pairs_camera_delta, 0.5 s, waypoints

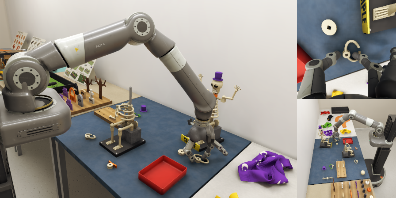R 231 268 1017, 0 92 38, 95 -13 30, 36, tips 0 -30 176, 30 124 157, 0 28 178, -30 125 157. Base. Camera 636, 5 -93 -37

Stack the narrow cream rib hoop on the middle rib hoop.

position x=+0 y=+1 z=+1 rotation rx=+0.0 ry=+0.1 rz=-0.1 grip=-22 thumb thumb_x=+0 thumb_y=+11 thumb_z=+0 index index_x=+0 index_y=+0 index_z=+0 middle middle_x=+0 middle_y=-12 middle_z=+0 ring ring_x=+0 ring_y=+0 ring_z=+0 | base forward=+0 left=+0 turn_left=+0.0
